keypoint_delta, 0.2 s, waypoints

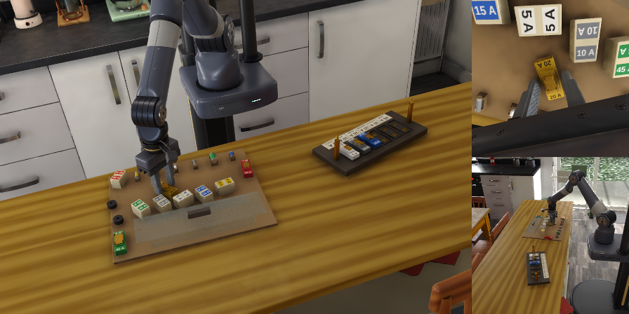R -261 793 1000, -1 100 0, -61 0 -79, 36. Base. Camera 823, -5 58 81, 100 9 0

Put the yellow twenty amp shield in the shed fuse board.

R500502499500499500500499500 B500500500
